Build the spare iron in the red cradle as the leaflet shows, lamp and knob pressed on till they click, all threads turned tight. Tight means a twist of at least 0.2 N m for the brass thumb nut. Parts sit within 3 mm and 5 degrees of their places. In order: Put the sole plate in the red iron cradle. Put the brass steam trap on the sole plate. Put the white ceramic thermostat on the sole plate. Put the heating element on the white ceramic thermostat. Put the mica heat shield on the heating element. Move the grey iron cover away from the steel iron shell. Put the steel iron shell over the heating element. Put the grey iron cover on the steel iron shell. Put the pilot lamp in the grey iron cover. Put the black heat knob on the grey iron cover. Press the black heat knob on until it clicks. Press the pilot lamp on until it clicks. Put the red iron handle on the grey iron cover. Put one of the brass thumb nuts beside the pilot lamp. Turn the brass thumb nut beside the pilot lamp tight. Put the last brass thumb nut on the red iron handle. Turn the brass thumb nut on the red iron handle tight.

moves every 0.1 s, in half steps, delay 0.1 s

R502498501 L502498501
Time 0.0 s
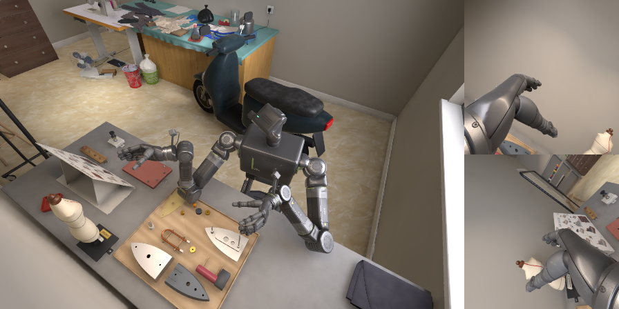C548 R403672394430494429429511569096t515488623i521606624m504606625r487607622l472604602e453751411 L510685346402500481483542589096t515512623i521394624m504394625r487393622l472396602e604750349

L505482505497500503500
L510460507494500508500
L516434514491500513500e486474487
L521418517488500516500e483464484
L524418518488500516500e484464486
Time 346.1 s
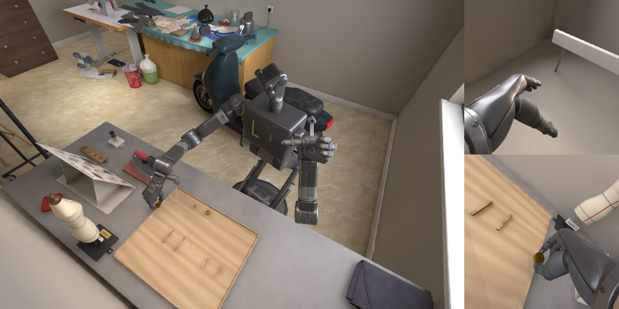C548 R415755393500600500445500417011t515528624i515564625m507545563r490543557l479542551e449729486 L550608358420456460440558555096t515512623i521394624m504394625r487393622l472396602e583717366

hold
hold
hold
hold
hold
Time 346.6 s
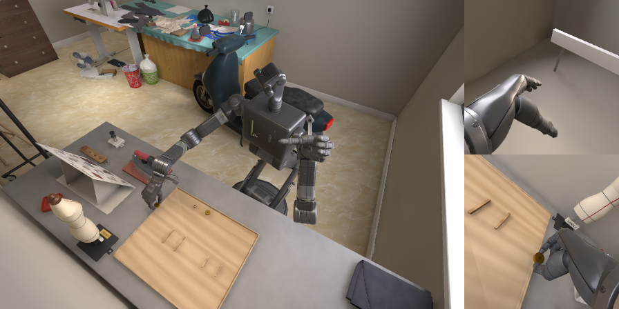C548 R414756394500600500444500417011t515528624i515564625m507545563r490543557l479542551e448729487 L548607359420456460440559555096t515512623i521394624m504394625r487393622l472396602e583717367

R488486524
R474474547
R458462572500502500500t502508499i501492498
R451456585t502507499i501493498
R447450592
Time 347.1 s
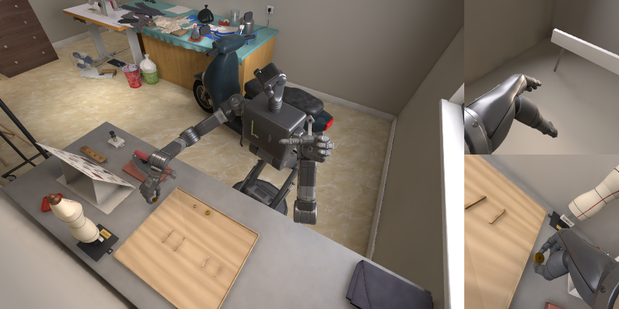C548 R409752401500600500444500417011t515528624i515564625m507545563r490543557l479542551e446729492 L548607359420456460440559555096t515512623i521394624m504394625r487393622l472396602e583717367

R447450592
R447450592500502500500
R447450592
R447450592
R447450590500502500500
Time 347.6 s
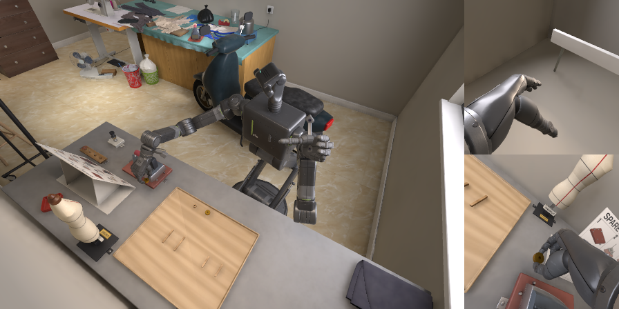C548 R396740424500600500443500418011t516528624i515564625m507545563r490543557l479542551e439725508 L548607359420456460440559555096t515512623i521394624m504394625r487393622l472396602e583717367

R447450590
R447450592
R448450594502502499500
R447452592
R447454592
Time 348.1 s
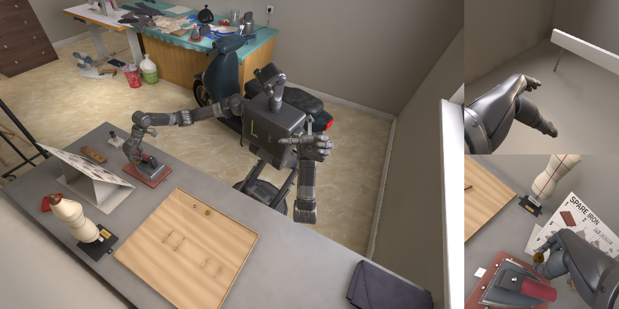C548 R382729446500600500442500419011t516528624i515564625m507545563r490543557l479542551e436718520 L548607359420456460440559555096t515512623i521394624m504394625r487393622l472396602e583717367

R447464592500502500500
R453498584
R459536574t500507498
R474574549
R488590522e516532533
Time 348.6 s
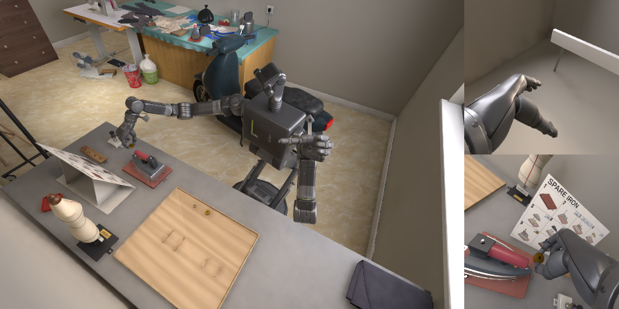C548 R369726467500600500441500419011t516528624i515564625m507545563r490543557l479542551e435714529 L548607360420456460440559555096t515512623i521394624m504394625r487393622l472396602e583717367

R499586504
R502564501
R504534501
hold
hold
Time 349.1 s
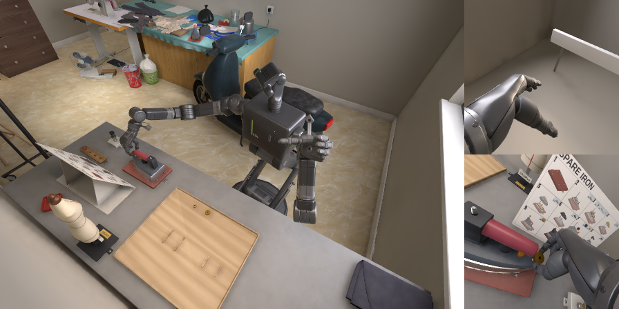C548 R367744470500600500441501419011t515528624i515564625m507545563r490543557l479542552e438720534 L548607360420456460440559555096t515512623i521394624m504394625r487393622l472396602e583718367

hold
R502496499
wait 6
R506496498
R505496496
hold
R502496499
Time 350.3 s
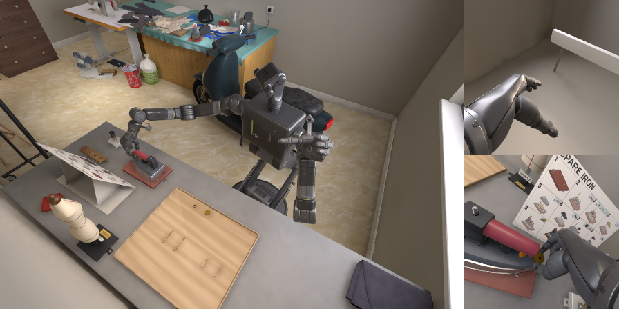C548 R368744470500600500441500419011t515528624i515564625m507545563r490543557l479542552e438720534 L548607360420456460440559555096t515512623i521394624m504394625r487393622l472396602e583717367

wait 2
R502498501
R502504499501502498500
R502508499
R502510499501500498500
R502508499
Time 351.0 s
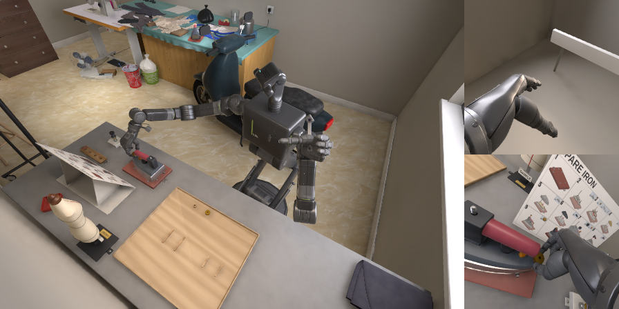C548 R368745469502600501440502420011t515528624i515564625m507545563r490543557l479542552e438720533 L548607360420456460440559555096t515512623i521394624m504394625r487393622l472396602e583717367

R504510499
R504508499
hold
R504496499t501508498i501492498
Rt501509498
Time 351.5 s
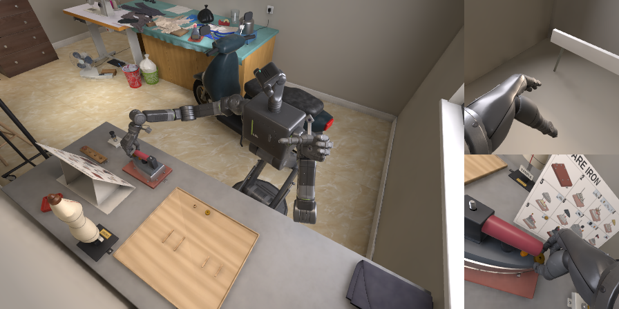C548 R368747470502600501441502420011t515528624i515564625m507545563r490543557l479542552e439721533 L548607360420456460440559555096t515512623i521394624m504394625r487393622l472396602e583717367

hold
Rm500500499l500500499
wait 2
Rt501511497i502489497m500500501r500500501l500500501
Rt500498500i500502500m500500502r500500502l500500502
Rt500495500i501505500m500500503r500499503
Rt495496500i505504500m500500503l501499502
Rt489500500i511500500m500500503r500499502l501499502
Rt485505500i514495500
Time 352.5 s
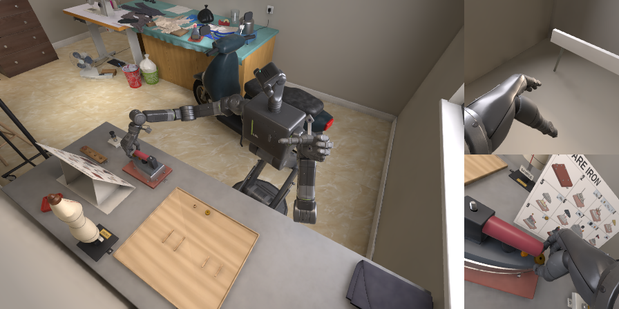C548 R368747469502600501441502420016t512525624i518568625m507545566r490542559l478541553e438721533 L548607360420456460440559555096t515512623i521394624m504394625r487393622l472396602e583718367

Rt487508500i512493500m500500502r500500502l500500502
Rt496510500i504491499
Rt506513499i496488497m500500502
Rt512515498i492485495
Rt513510499i493489497r500500501
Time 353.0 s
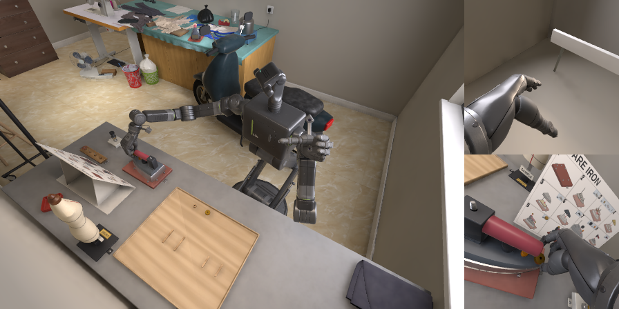C548 R368747469502600501441502420001t501534624i529557624m507545569r490542561l478541555e439721533 L548607360420456460440559555096t515512623i521394624m504394625r487393622l472396602e583717367

Rt513509499i494490497
Rt513509498i494490496l501500501
Rt513510497i494490495
Rt513511496i494490495
Rt513513496i494489495
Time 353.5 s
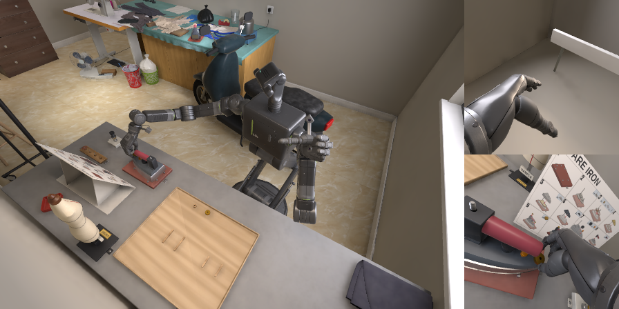C548 R368747469502600501441502420005t504531624i524559625m507545569r490542562l479541556e438721533 L548607359420456460440559555096t515512623i521394624m504394625r487393622l472396602e583718367

R502496501t513514495m500500501
Rt513515495i496487495
hold
Rt504500500i496502500
Rt502497500i499504500
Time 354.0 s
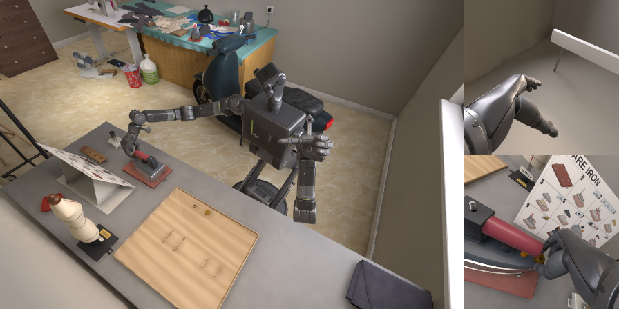C548 R368747469502600501441502420010t514528624i516563625m507545570r490542562l479541556e439721533 L548607360420456460440559555096t515512623i521394624m504394625r487393622l472396602e583717367

Rt500496500i499505500
Rt498497500i503504500
Rt491500500i508501500
Rt486504500i513496500
Rt485508500i513493500
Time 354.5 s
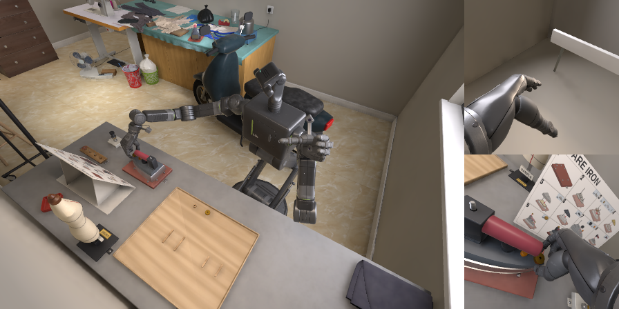C548 R368747469502600501441502420016t509525624i521568625m507545570r490542562l479541556e438721533 L548607360420456460440559555096t515512623i521394624m504394625r487393622l472396602e583717367

Rt493509499i508492499
Rt502511499i499489498
Rt510514498i493486496
Rt512514498i492485496
Rt513509499i494490497
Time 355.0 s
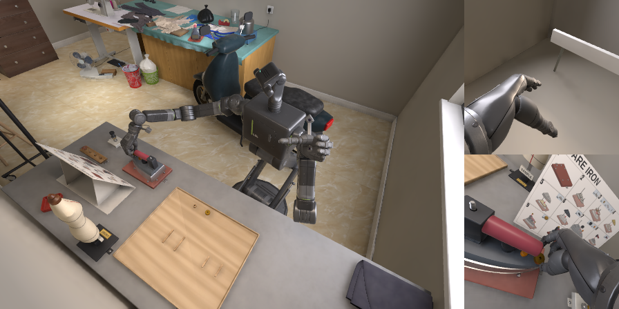C548 R368747469502600501441502420001t501535624i528557625m507545570r490542562l479541556e439721533 L548607360420456460440559555096t515512623i521394624m504394625r487393622l472396602e583717367

hold
Rt513509498i494490495
Rt514510497i494490495
Rt514512496i494490495
Rt514513496i495489495
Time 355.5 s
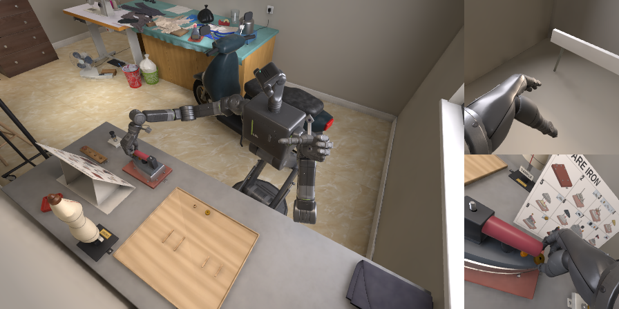C548 R368747469502600501441502420006t505531624i523560625m507545570r490542562l479541556e438721533 L548607360420456460440559555096t515512623i521394624m504394625r487393622l472396602e583718367

Rt513515495i495488495
Rt512516495
hold
Rt503498499i498503500
Rt501495499i499505500
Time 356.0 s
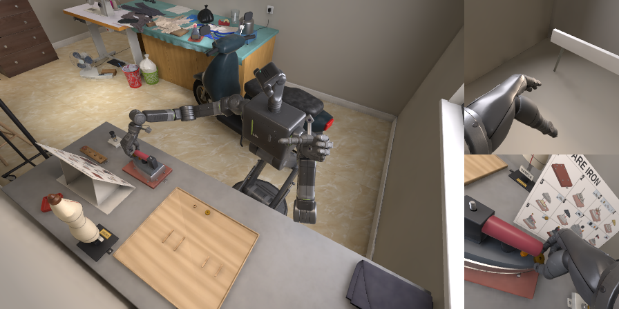C548 R368747469502600501441502420010t514529624i516563625m507545570r490542562l479541556e438721533 L548607360420456460440559555096t515512623i521394624m504394625r487393622l472396602e583717367

Rt499496500i501505500
Rt494498500i506502500
Rt488503500i512498500
Rt485507500i514494500
Rt489508500i510492500
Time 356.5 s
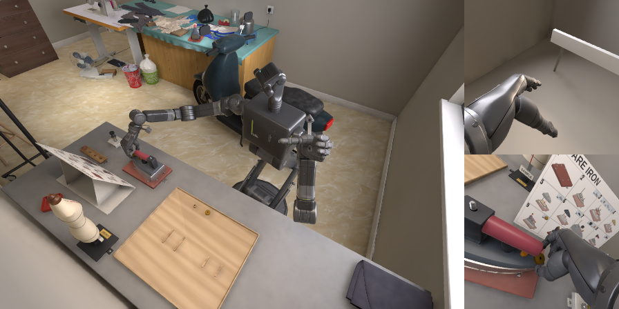C548 R368747469502600501441502420015t506526624i524567625m507545570r490542562l479541556e439721533 L548607360420456460440559555096t515512623i521394624m504394625r487393622l472396602e583717367

Rt498510500i503491499
Rt507513499i495487497
Rt512515498i492485495
Rt513509499i493490497
Ri494490496
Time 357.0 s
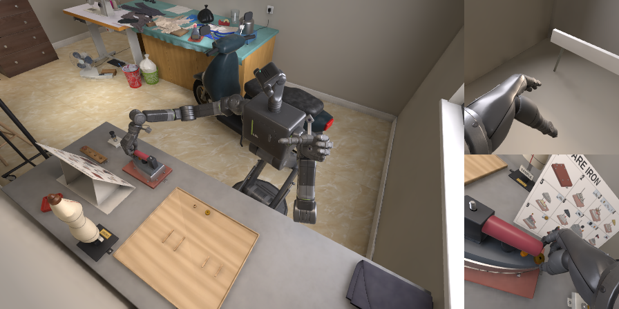C548 R368747470502600501441502420001t501535624i528557625m507545570r490542562l479541556e439721533 L548607360420456460440559555096t515512623i521394624m504394625r487393622l472396602e583717367

Rt513509498
Rt513510497i495490495
Rt514512496i494490495
Ri494489495
Rt513514495i494488495
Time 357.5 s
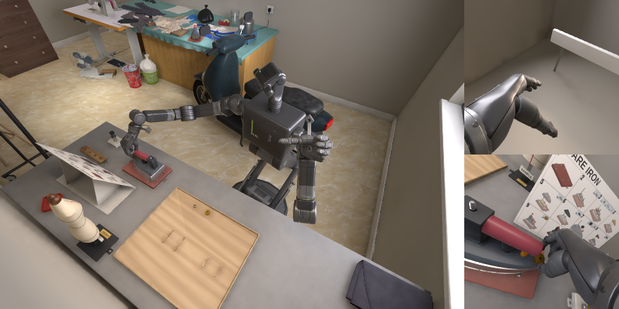C548 R368747469502600501441502420007t506531624i523560625m507545570r490542562l479541556e438721533 L548607360420456460440559555096t515512623i521394624m504394625r487393622l472396602e583718367

Rt513515495
Ri497487495
Rt504499500i497502500
Rt502497500i498505500
Rt500496499i499505500
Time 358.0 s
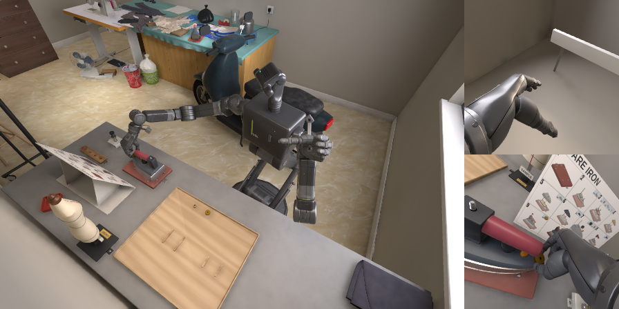C548 R368747469502600501441502420012t514528624i516564625m507545570r490542562l479541556e438721533 L548607360420456460440559555096t515512623i521394624m504394625r487393622l472396602e583717367

Rt497497500i504503500
Rt490500500i509500500
Rt486505500i514495500
Rt486508500i513493500
Rt494509499i506492499
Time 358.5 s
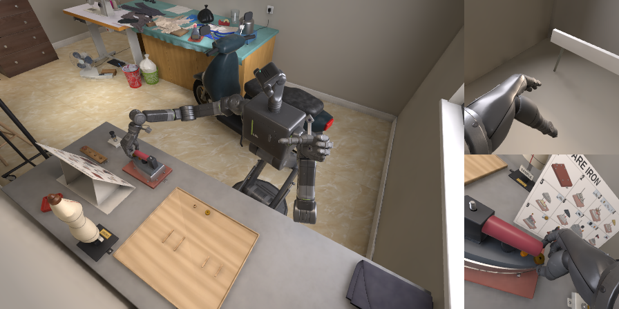C548 R368747469502600501441502420013t503527624i527565625m507545570r490542562l479541556e439721533 L548607360420456460440559555096t515512623i521394624m504394625r487393622l472396602e583717367

Rt504512499i498489498
Rt511514498i492485496
Rt514510500
Rt513509499i494490496
hold
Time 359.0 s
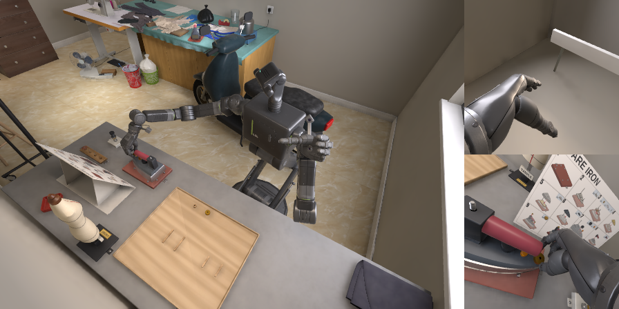C548 R368747469502600501441502420002t502534624i528557625m507545570r490542562l479541556e438721533 L548607360420456460440559555096t515512623i521394624m504394625r487393622l472396602e583717367

Rt513510497i494490495
Rt513511497i494490495
Rt514512496i494489495
Ri494488495
Rt513514495
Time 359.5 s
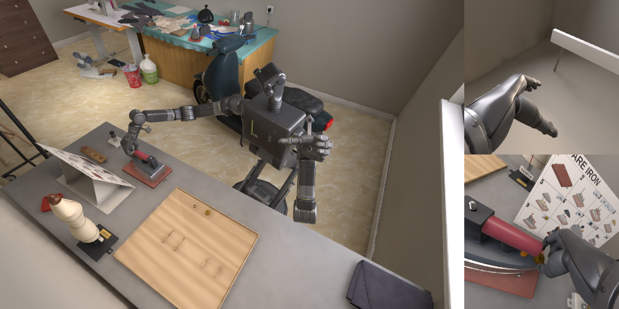C548 R368747469502600501441502420007t506530624i522561625m507545570r490542562l479541556e438721533 L548607360420456460440559555096t515512623i521394624m504394625r487393622l472396602e583718367

Rt512515495i496487495
Rt505500499i496502500
Rt503498500i498504500
Rt501496500i499505500
Rt499497500i502504500
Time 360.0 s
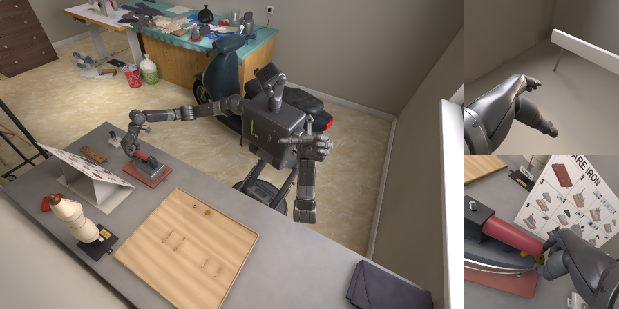C548 R368747469502600501441502420013t514527624i515565625m507545570r490542562l479541556e438721533 L548607360420456460440559555096t515512623i521394624m504394625r487393622l472396602e583717367

Rt493499500i507501500
Rt487503500i512497500
Rt486507500i514493500
Rt490508500i509492500
Rt500511500i501490499
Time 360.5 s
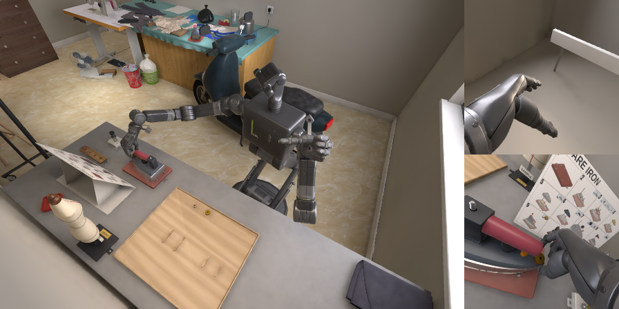C548 R368747469502600501441502420011t501528624i529563625m507545570r490542562l479541556e439721533 L548607360420456460440559555096t515512623i521394624m504394625r487393622l472396602e583717367

Rt508514499i494487497
Rt512515497i492485495
Rt513509498i494490496
Rt513509498
Rt513509498i494490496
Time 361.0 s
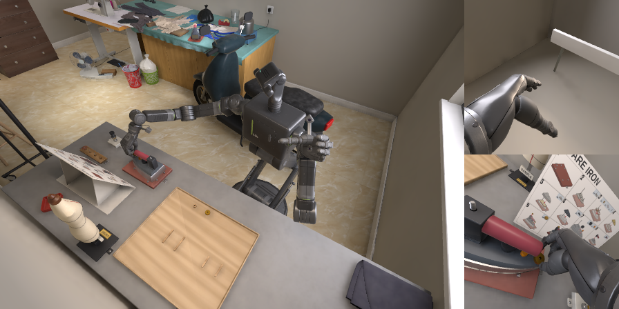C548 R368747469502600501441502420002t502534624i527557625m507545570r490542562l479541556e439721533 L548607360420456460440559555096t515512623i521394624m504394625r487393622l472396602e583717367

Rt513510497i494490495
Rt514511497i494490495
Rt514513496i495489495
Rt513514495i495488495
Rt512515495
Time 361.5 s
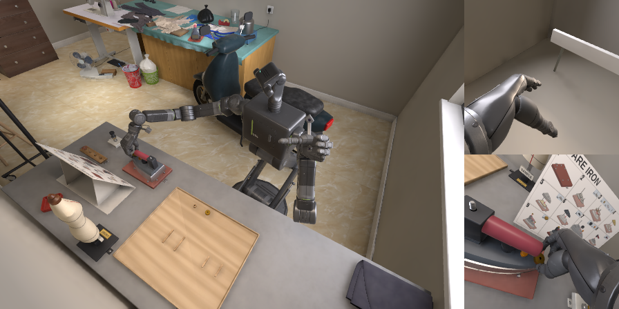C548 R368747469502600501441502420008t508530624i521561625m507545570r490542562l479541556e438721533 L548607360420456460440559555096t515512623i521394624m504394625r487393622l472396602e583717367

Ri498486495
Rt503499500i498502500
Rt501496500i499505500
Ri500505500
Rt495498500i504503500
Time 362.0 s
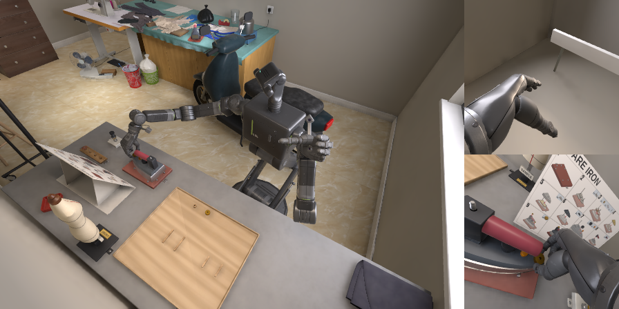C548 R368747469502600501441502420014t514526624i516566625m507545570r490542562l479541556e438721533 L548607360420456460440559555096t515512623i521394624m504394625r487393622l472396602e583717367

Rt489501500i510499500
Rt485506500i514494500
Rt487507500i512493500
Rt496510499i504491499
Rt506512499i496488498
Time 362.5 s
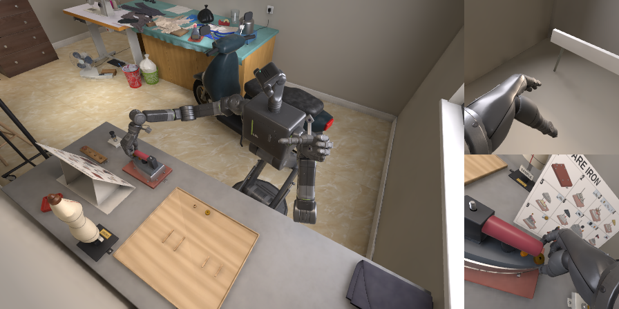C548 R368747469502600501441502420008t498530625i531562625m507545570r490542562l479541556e438721533 L548607360420456460440559555096t515512623i521394624m504394625r487393622l472396602e583717367

Rt512515498i492485496
Rt514509499i494489496
hold
Rt513509498i495490495
Rt513510497i494490495
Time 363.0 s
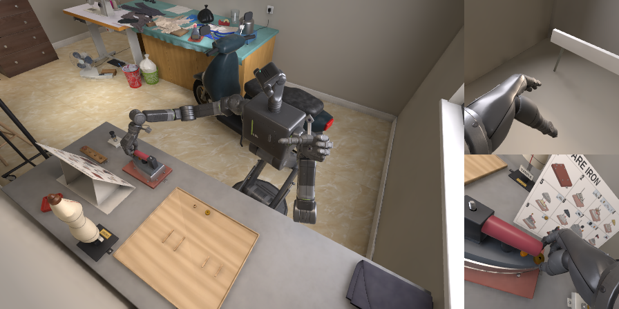C548 R368747470502600501441502420002t503534624i528557625m507545570r490542562l479541556e438721533 L548607360420456460440559555096t515512623i521394624m504394625r487393622l472396602e583718367

Rt513511497i493490495
Rt514512496i493489495
Rt514513496i494488495
hold
Rt511516495i497487495
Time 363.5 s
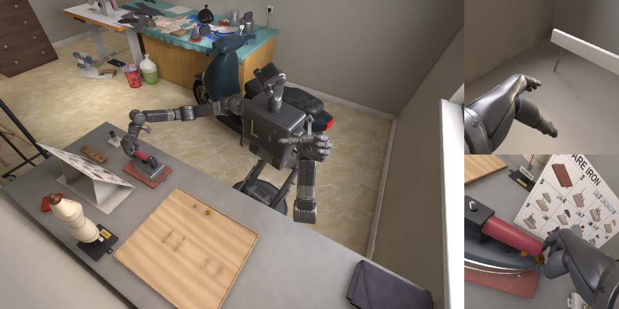C548 R368747469502600501441502420009t509529624i519562625m507545570r490542562l479541556e438721533 L548607360420456460440559555096t515512623i521394624m504394625r487393622l472396602e583717367

Rt505500499i497502500
Rt503497499i498504500
Rt502496499i500505500
Rt498497500i503504500
Rt491500500i508501500
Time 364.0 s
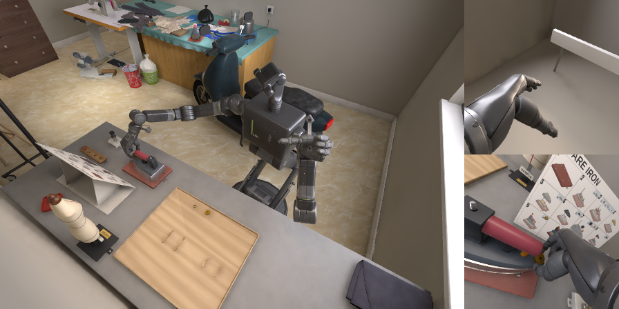C548 R368747469502600501441502420015t515525624i516567625m507545570r490542562l479541556e439721533 L548607360420456460440559555096t515512623i521394624m504394625r487393622l472396602e583717367

Rt486504500i513496500
Rt485508500i513493500
Rt492509500i507492500
Rt502511499i499489498
Rt510514498i493486496
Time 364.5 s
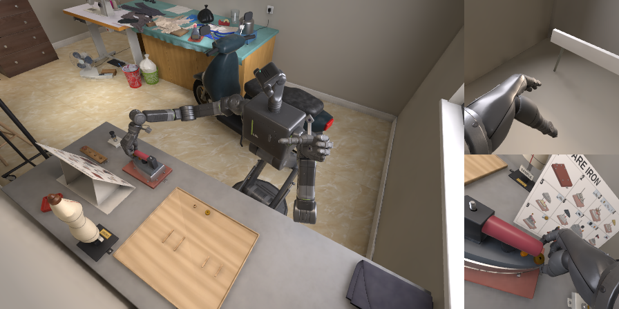C548 R368747469502600501441502420006t498532624i531561625m507545570r490542562l479541556e438721533 L548607360420456460440559555096t515512623i521394624m504394625r487393622l472396602e583717367

Rt512514498i492485495
Rt513509499i494490496
Ri495490496
Rt514509498i495490496
Rt514510497i495490495
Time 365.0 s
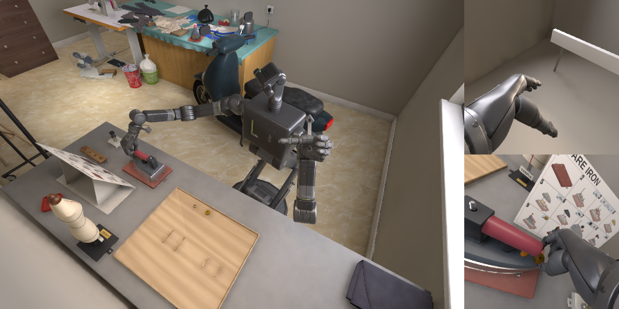C548 R368747469502600501441502420003t502533624i526558625m507545570r490542562l479541556e438721533 L548607360420456460440559555096t515512623i521394624m504394625r487393622l472396602e583717367

Rt514511496i494489495
Rt514513496i494489495
Ri494488495
Rt512515495
hold
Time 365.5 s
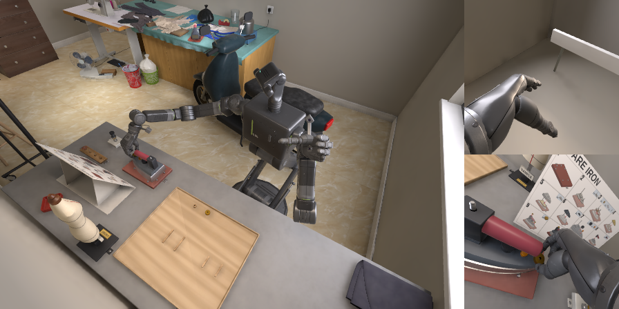C548 R368747469502600501441502420010t510529624i518562625m507545570r490542562l479541556e438721533 L548607360420456460440559555096t515512623i521394624m504394625r487393622l472396602e583717367

R502498501t503498499i498503500
Rt501496500i499505500
Rt499496500i501505500
Rt494498500i506502500
Rt488502500i511498500
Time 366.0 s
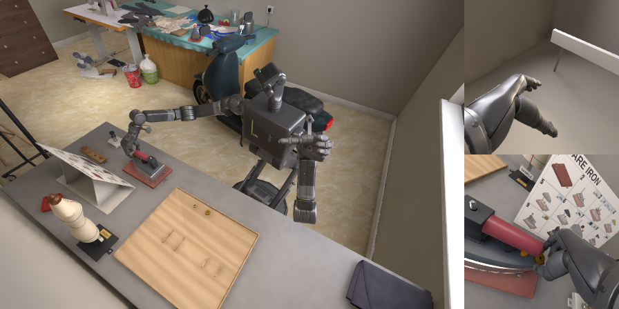C548 R368747470502600501441502420016t514525624i516567625m507545570r490542562l479541556e439721533 L548607360420456460440559555096t515512623i521394624m504394625r487393622l472396602e583717367

Rt486506500i514494500
Rt489508500i510492500
Rt498510500i503491499
Rt507513499i495487497
Rt512515498i492485495
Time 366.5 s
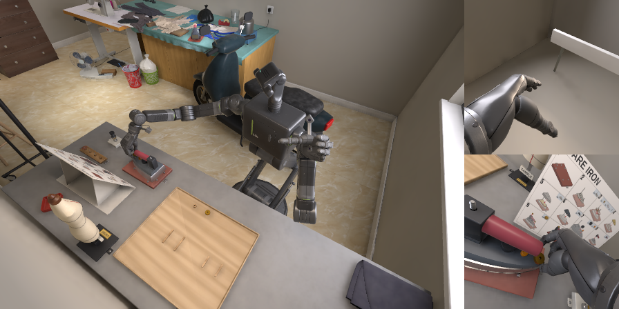C548 R368747470502600501441502420003t500534624i530558625m507545570r490542562l479541556e439721533 L548607360420456460440559555096t515512623i521394624m504394625r487393622l472396602e583717367

Rt513509499i494489497
Ri494490496
Rt513509498
Rt513510497i494490495
Rt514511496i494489495
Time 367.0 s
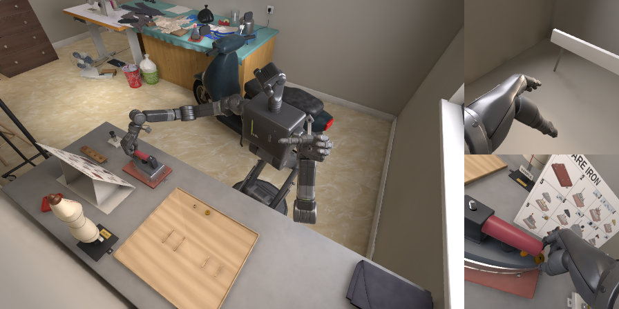C548 R368747469502600501441502420004t503533624i526559625m507545570r490542562l479541556e439721533 L548607360420456460440559555096t515512623i521394624m504394625r487393622l472396602e583717367

Ri494489495
Rt513513496i494488495
Rt512515495i495487495
Rt511516495
Rt504499500i497502500
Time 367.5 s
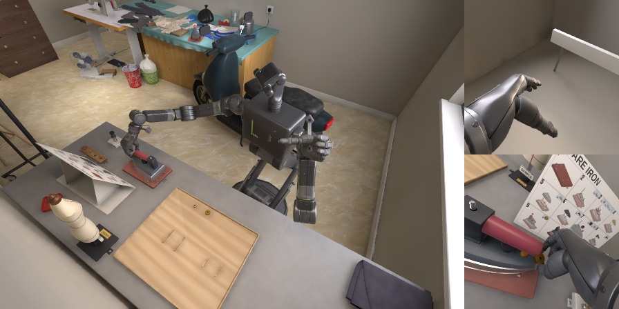C548 R368747469502600501441502420010t512529624i517563625m507545570r490542562l479541556e439721533 L548607360420456460440559555096t515512623i521394624m504394625r487393622l472396602e583717367

Rt502496500i499504500
Ri500505500
Rt496497499i504503499
Rt490501500i510500500
Rt485505500i513495500
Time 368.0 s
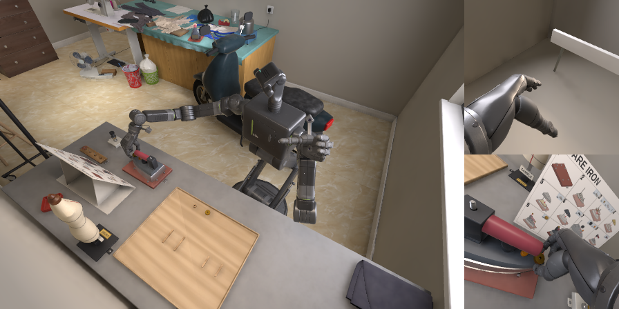C548 R368747470502600501441502420016t513525624i517568625m507545570r490542562l479541556e439721534 L548607360420456460440559555096t515512623i521394624m504394625r487393622l472396602e583717367

Rt486508500i512493500
Rt494509499i506492499
Rt504512499i498489498
Rt511514498i493486496
Rt514509500i493488497
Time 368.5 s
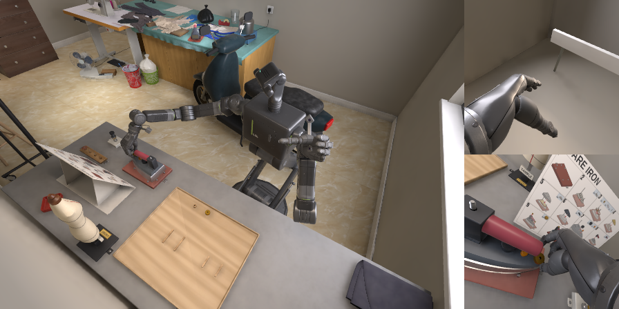C548 R368747470502600501441502420001t500535624i529558624m507545570r490542562l479541556e439721533 L548607360420456460440559555096t515512623i521394624m504394625r487393622l472396602e583717367

Rt513509499
Ri494490496
Rt513510497
Ri493489495
Rt514512496
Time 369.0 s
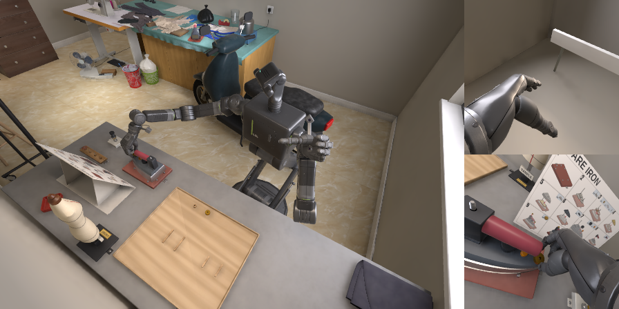C548 R368747469502600501441502420004t504532624i525559625m507545570r490542562l479541556e438721533 L548607360420456460440559555096t515512623i521394624m504394625r487393622l472396602e583718367

Rt514513496i494488495
Rt513515495
Rt512516495i497487495
Rt505500499i497501499
Rt503497499i498503499
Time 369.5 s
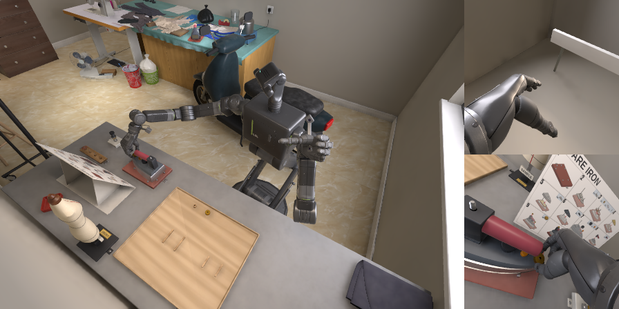C548 R368747469502600501441502420010t513529624i517563626m507545570r490542562l479541556e439721533 L548607360420456460440559555096t515512623i521394624m504394625r487393622l472396602e583717367

Rt501495499i499505499
Rt498496500i501504500
Rt493499500i507501500
Rt487504500i512497500
Rt486508500i514493500
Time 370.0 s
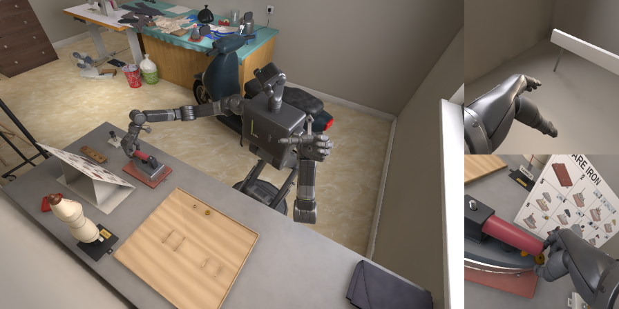C548 R368747470502600501441502420017t510524624i520568625m507545570r490542562l479541556e439721533 L548607360420456460440559555096t515512623i521394624m504394625r487393622l472396602e583717367

Rt491509500i509492500
Rt500510500i501490499
Rt508513499i494487497
Rt512514498i492485495
Rt513509499i494490496
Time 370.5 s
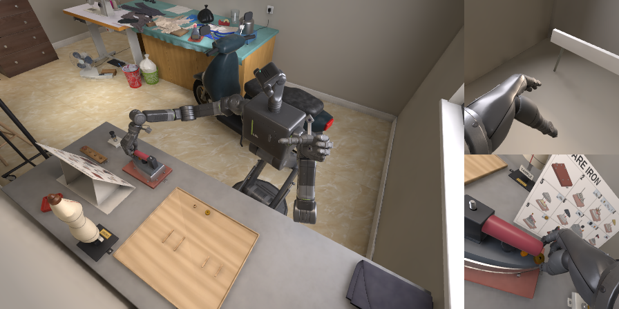C548 R368747470502600501441502420001t501535624i529557625m507545570r490542562l479541556e439721533 L548607360420456460440559555096t515512623i521394624m504394625r487393622l472396602e583717367

Ri494490496
Rt513509498i494490496
Rt513510497i494490495
Rt514511496i494489495
Ri494489495
